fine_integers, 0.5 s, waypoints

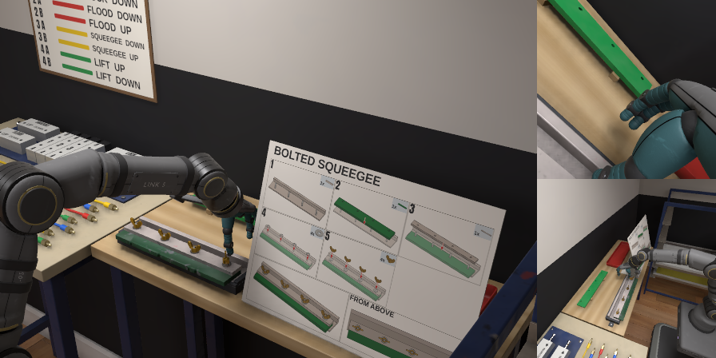R 575 -55 63, 0 0 -100, 100 0 0, 54, tips 12 6 105, 18 72 106, 3 73 105. Base. Camera -318 -797 784, 71 54 -45, 59 -80 -2
57544,-5498,6261,-22219,-22190,34,5404,1165,586,10480,1766,7246,10566,349,7252,10530,0,0,0

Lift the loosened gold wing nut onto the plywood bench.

54532,-4856,6295,-22223,-22193,5,5419,1290,600,10418,1762,7266,10565,349,7280,10532,7,16,2
